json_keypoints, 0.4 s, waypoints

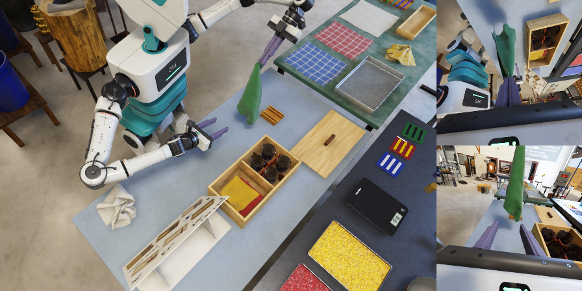R 394 -16 195, 20 92 -34, 98 -21 0, 61. L 451 207 421, -20 -64 -74, 95 -30 0, 2. Base. Camera 757 -686 1211, -26 48 -84, 85 53 4
{"right": {"points": [369.7, -126.6, 235.9, 354.3, -7.9, 194.7, 433.0, -25.1, 194.6]}, "left": {"points": [475.6, 283.9, 509.8, 461.9, 203.5, 421.1, 440.9, 210.1, 421.1]}, "base": [0.0, 0.0, 0.000]}

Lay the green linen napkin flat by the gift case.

{"right": {"points": [316.3, -8.7, 265.7, 329.9, 100.9, 197.2, 412.5, 45.3, 197.2]}, "left": {"points": [475.6, 283.9, 509.9, 461.5, 203.7, 421.1, 441.4, 209.9, 421.1]}, "base": [0.0, 0.1, 0.000]}
